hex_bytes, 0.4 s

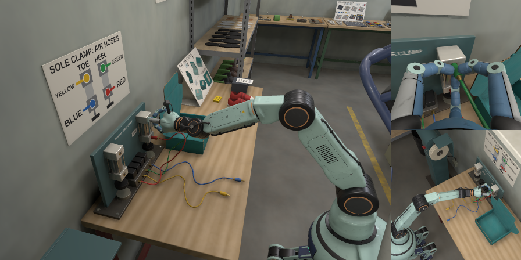R -183 574 953, -80 18 58, 59 42 69, 11, tips 0 -12 132, 12 5 132, -14 6 132. Base. Camera 810, 0 55 83, 100 -1 0

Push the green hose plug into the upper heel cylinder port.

8037F37FF800800800C3780075281B89185480477D84C807800800800
